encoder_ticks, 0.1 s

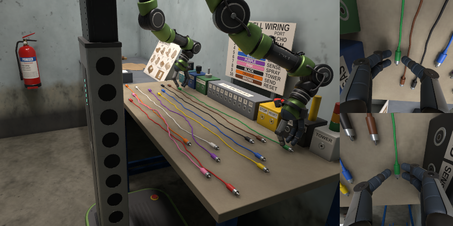R joints 27 22 44 -18 -101 -26, 430 -435 33, -1 0 -100, 100 3 -1, 21, tips 0 -20 145, 12 19 147, -12 19 147. L joints 20 11 60 -11 -109 -17, 403 358 34, 0 0 -100, -100 -5 0, 21, tips 0 19 145, 12 -18 146, -12 -18 146. Torso joints 845. Base. Camera -262 -988 436, 38 85 -37, 92 -40 2
2351,2296,2545,1838,894,1750,21,0,-20,145,12,19,147,-12,19,147,2272,2169,2732,1918,804,1858,21,0,19,145,12,-18,146,-12,-18,146,845,0,0,2048

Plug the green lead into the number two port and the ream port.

2353,2344,2421,1849,963,1783,21,0,-19,146,12,19,147,-12,19,147,2272,2188,2663,1923,853,1872,21,0,20,145,12,-19,147,-12,-19,147,845,0,0,2048
